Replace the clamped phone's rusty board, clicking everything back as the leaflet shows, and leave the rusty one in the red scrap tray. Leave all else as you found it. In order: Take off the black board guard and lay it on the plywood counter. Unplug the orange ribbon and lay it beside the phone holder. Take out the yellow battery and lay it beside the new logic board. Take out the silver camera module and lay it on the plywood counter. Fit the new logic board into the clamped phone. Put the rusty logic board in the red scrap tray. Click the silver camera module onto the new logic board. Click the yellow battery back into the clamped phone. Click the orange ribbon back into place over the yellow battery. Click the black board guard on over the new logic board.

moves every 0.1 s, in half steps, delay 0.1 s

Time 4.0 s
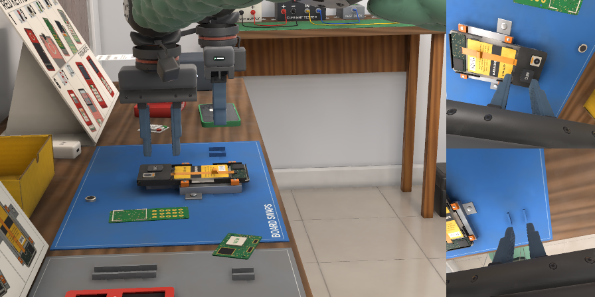C516 R498576547500600500496500600022e565458634 L474580511500600500400500497031e524499397

L492528495
L502516499
hold
hold
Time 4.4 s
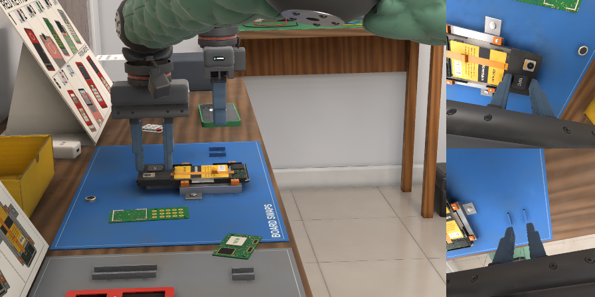C516 R498576547500600500496500600022e565458634 L473584510500600500400500497031e523501397

hold
L503500498500500500469
hold
hold
L502500499
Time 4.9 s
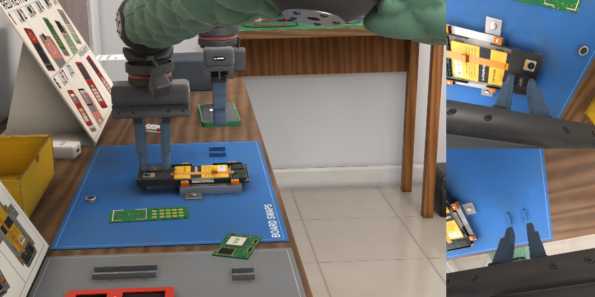C516 R498576547500600500496500600022e565458634 L473584510500600500400500497021e523501397

L502498499
L502482499
L501464497500498500500
L502460492500494500500
R505496492 L504474483500490500500e504490495
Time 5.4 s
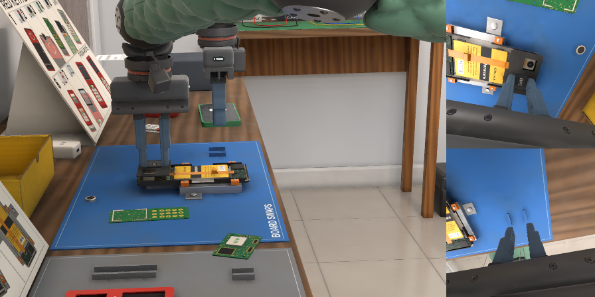C516 R497576547500600500496500600022e565458634 L473580510500600500400500496021e524499397

R501498464 L504488469500484500500
R497500433 L503498453500476500500
R495502403e418514446 L503504438500468500500
R495502389e404550462 L503504431500464500500
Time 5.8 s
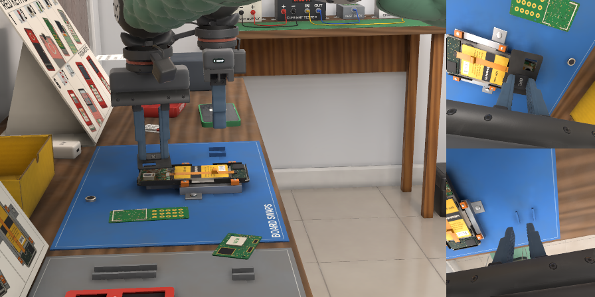C516 R497576539500600500496500600022e557455626 L473579503500600500402500482021e527497390

R495504382e397564462 L503504431500462500500
R495504389e404554450 L504506433500462500500
R498512397e410546441 L505504430500460500500
R498518416e427528438 L507502429500462500500
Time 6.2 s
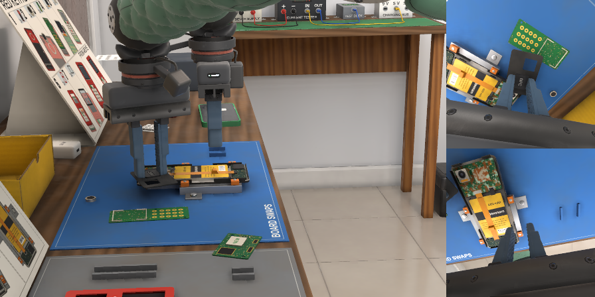C516 R495578515500600500496500600022e539465616 L474581489500600500410500456021e531495378

R500526448e448520453 L506502427500462500500
R500528478 L506504427500460500500
R502520499 L505504430500460500500
L503504431498462501500
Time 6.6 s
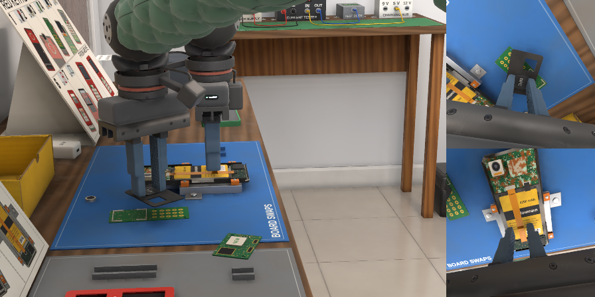C516 R495584506500600500496500600022e533467610 L474582475500600500426500433021e536493368

L503502438498466501500e518500465
L504504450500472500500e514500474
L503510465500480500500
R502498499 L502518477500488500500
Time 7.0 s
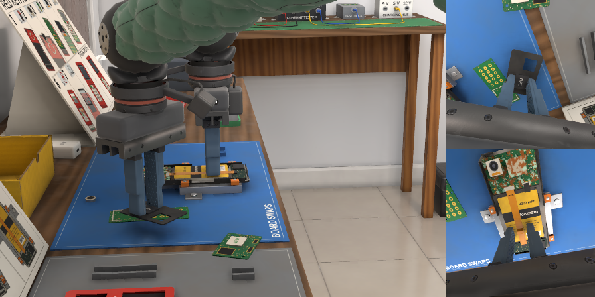C516 R495584506500600500496500600022e533467610 L475583463500600500443500418021e541491361

L502524489
L501528494
L502518499
hold
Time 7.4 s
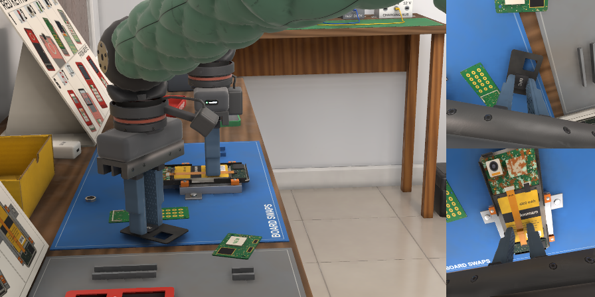C516 R495584506500600500496500600022e533467610 L475589461500600500446500416021e540494360

hold
R503498498500500500478 L502500499500500500540
L502500499500500500540
L502500499500500500540
L502500499500500500540
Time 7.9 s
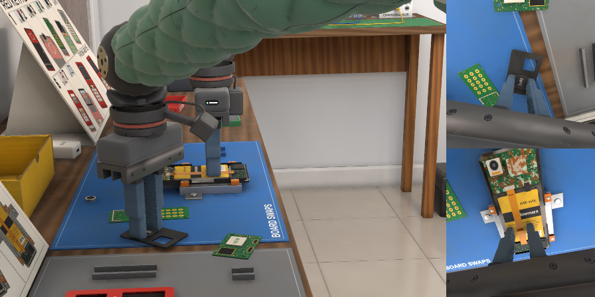C516 R495584506500600500496500600016e532467610 L475589461500600500446500416024e540494360

L503500501500500500521
hold
hold
hold
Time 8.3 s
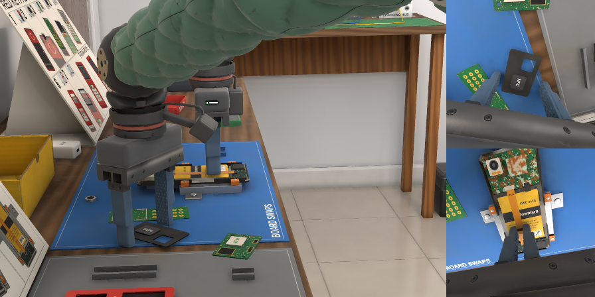C516 R495584506500600500496500600010e532467610 L475589461500600500446500416067e540494360

R502486499 L504484502
R502470499 L505466508
R495462515 L508460512501506502500
R484474541 L508472512500518500500
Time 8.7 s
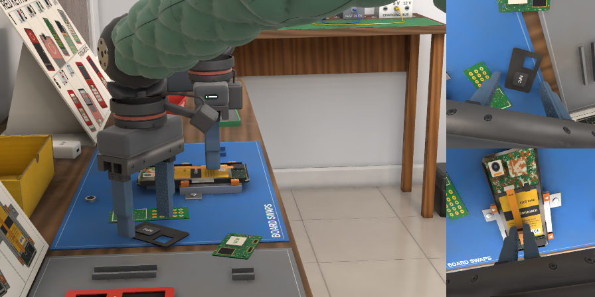C516 R495580507500600500496500600010e535466612 L475584463500600500445500417067e541492361

R471492569 L506490510500528500500
R462506586 L504498514500534500500
R459512595e521546562 L508498516500536500500
R459514595e522546560 L510494520500538500500
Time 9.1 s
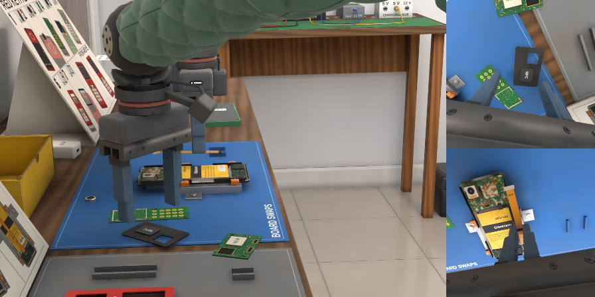C516 R487581524500600499496501600010e541472626 L476583466500600500428500431067e539493362

R464516585e516542547 L512492523500540500500
R472522571e509536532 L511494524500542500500
R483528544e495528515 L511494524500540500500
R491530520e486522500 L511496524502540499500
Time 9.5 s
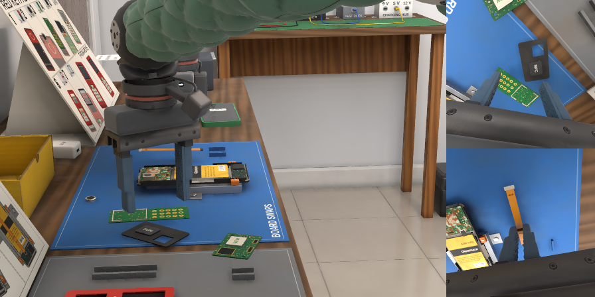C516 R481586538500600499496501600010e545479635 L478583471500600499411500454067e538495364

R499520503 L511494524502540499500
L511494524500540500500e484514522
L512492526501538502500e485508521
R503498498500502500500 L512494526501540502500
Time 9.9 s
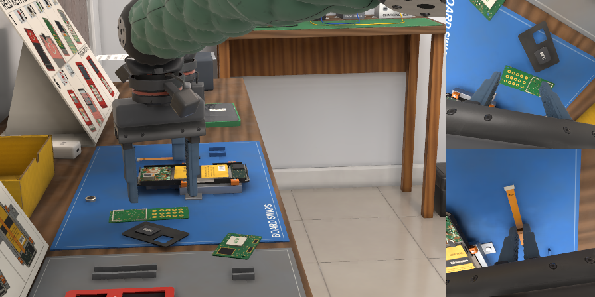C516 R481589539500600500496500600010e545480635 L480582476500600500402500481067e536496367

L512496526500540500500
L511494524500540500500
L511494524500540500500
L511494524500540500500
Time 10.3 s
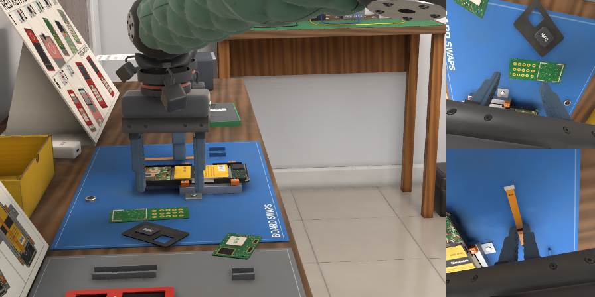C516 R481589539500600500497500600010e545480634 L482581481500600500400500510067e534498370

L512494526500540500500
L512494526500540500500
L511494524500540500500
L511494524500540500500e488510522
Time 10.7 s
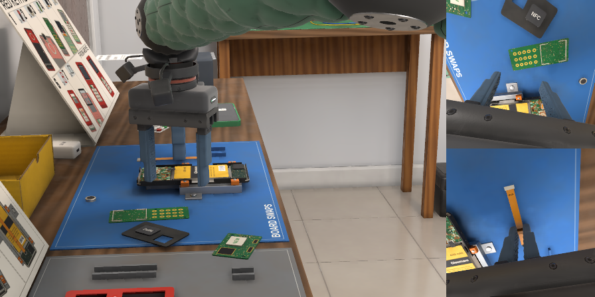C516 R481589539500600500497500600010e545480634 L484581487500600500408500538067e531500373

L511494524500538500500
L511494524500538500500
L511494524500540500500
L511494524503540501500
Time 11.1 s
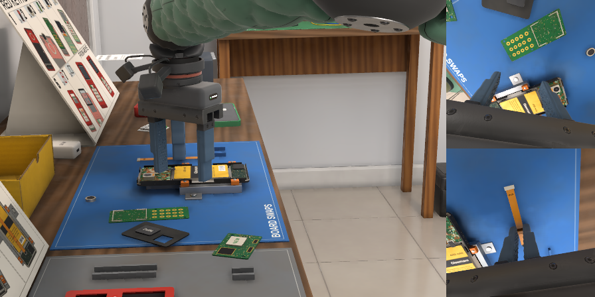C516 R481589539500600500497500600010e545480634 L485580492500600499422501563067e530501377

L511494524502540499500
L511494524500540500500
L512492526500540500500
L512494526500540500500e487514525
